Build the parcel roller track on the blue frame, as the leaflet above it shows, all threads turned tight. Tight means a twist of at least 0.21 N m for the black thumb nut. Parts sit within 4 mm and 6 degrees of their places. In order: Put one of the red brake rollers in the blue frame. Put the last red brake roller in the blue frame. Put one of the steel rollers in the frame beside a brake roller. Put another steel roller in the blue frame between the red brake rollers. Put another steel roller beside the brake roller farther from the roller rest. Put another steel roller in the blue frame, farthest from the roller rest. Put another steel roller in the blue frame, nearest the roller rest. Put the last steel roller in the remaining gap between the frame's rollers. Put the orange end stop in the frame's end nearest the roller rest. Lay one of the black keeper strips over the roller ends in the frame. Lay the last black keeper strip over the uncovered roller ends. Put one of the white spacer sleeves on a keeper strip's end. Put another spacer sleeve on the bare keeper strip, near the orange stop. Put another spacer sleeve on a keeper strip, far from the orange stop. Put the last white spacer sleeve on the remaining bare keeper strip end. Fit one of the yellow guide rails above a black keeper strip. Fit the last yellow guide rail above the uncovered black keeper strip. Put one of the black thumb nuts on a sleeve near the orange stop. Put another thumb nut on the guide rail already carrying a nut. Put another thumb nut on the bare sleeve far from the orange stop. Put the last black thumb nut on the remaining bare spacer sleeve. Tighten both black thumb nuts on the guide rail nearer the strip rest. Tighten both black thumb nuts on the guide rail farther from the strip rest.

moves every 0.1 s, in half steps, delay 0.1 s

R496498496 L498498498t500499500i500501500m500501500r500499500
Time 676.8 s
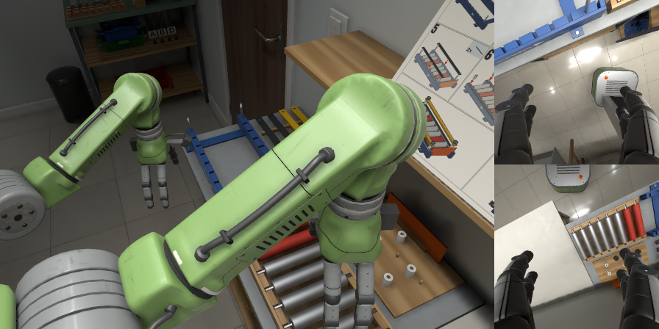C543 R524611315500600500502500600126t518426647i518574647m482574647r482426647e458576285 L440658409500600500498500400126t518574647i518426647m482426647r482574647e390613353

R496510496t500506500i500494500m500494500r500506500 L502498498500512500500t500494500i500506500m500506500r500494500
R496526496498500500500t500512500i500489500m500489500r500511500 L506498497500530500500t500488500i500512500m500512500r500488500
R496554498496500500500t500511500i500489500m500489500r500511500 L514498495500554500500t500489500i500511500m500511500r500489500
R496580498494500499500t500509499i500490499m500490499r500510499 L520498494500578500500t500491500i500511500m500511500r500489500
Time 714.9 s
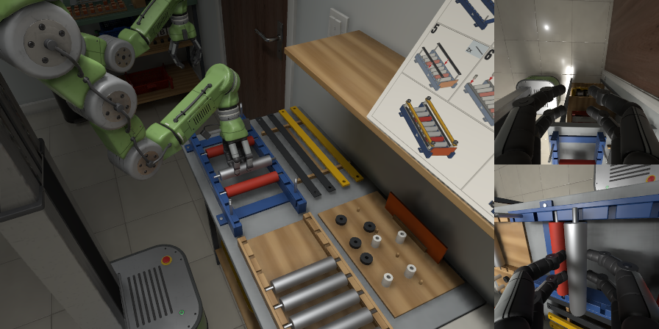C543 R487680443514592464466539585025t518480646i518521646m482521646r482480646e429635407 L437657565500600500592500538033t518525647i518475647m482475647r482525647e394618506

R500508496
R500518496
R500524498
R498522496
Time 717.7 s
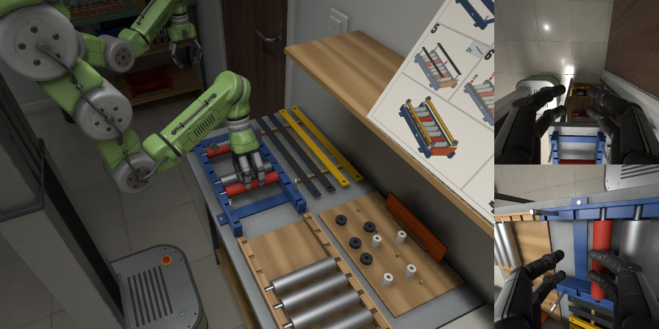C543 R497676419515592465466538586035t518474646i518526646m482526647r482474647e426637397 L437657565500600500592500538033t518525647i518475647m482475647r482525647e394618506

R539504398
R541504398
R541502396
R539504398
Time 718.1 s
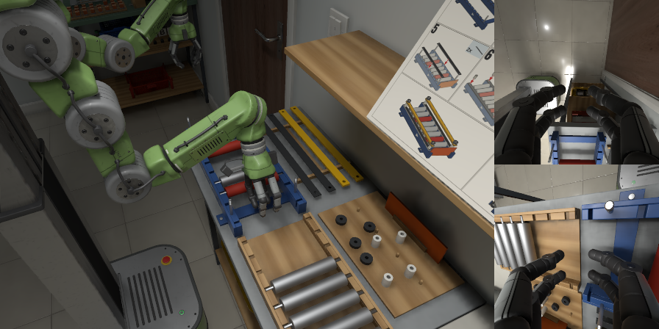C543 R506677397515592465466538586035t518474646i518526646m482526647r482474647e426638392 L437657565500600500592500538033t518525647i518475647m482475647r482525647e394618506

R541506398
R539512402
R537522406
R533524421
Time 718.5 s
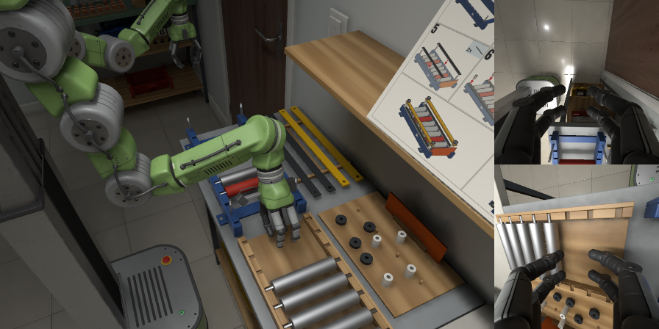C543 R514679375514592465466538586035t518474646i518526646m482526647r482474647e431637389 L437657565500600500592500538033t518525647i518475647m482475647r482525647e394618506

R523518442
R513510465
R505504486
hold
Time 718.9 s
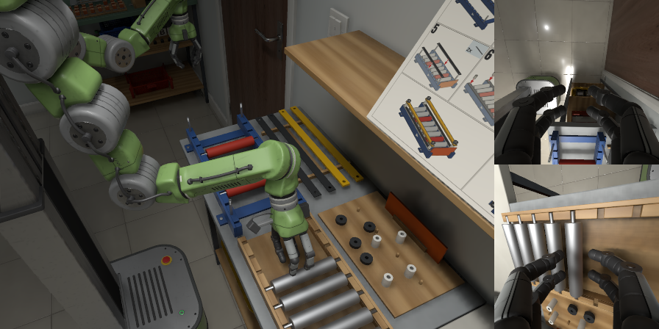C543 R519683363515592465466538586035t518474646i518526646m482526647r482474647e433636387 L438657565500600500592500538033t518525647i518475647m482475647r482525647e394618506

hold
hold
R500500498
R500504498
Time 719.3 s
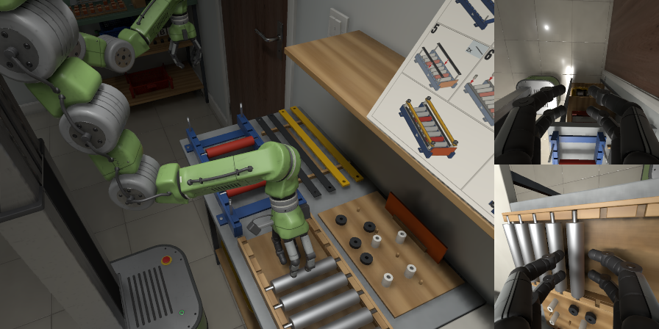C543 R519683364515592464466539586035t518474646i518526646m482526647r482474647e433637387 L437657565500600500592500538033t518525647i518475647m482475647r482525647e394618506

R502508496500498500500
R503516494
R505528489500500500500
R503532488
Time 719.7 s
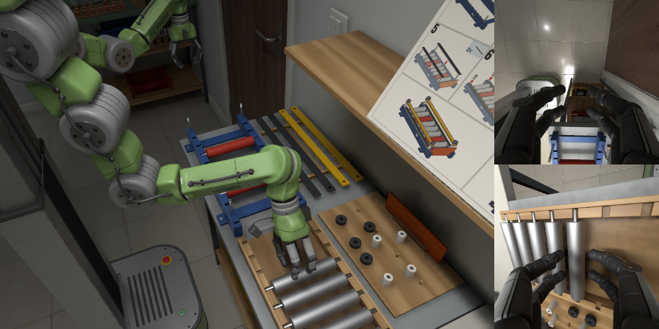C543 R520686363515592464465539585035t518474646i518526646m482526647r482474647e434636387 L437657565500600500592500538033t518525647i518475647m482475647r482525647e394618506

R501524490
R499512492
R500504496
hold
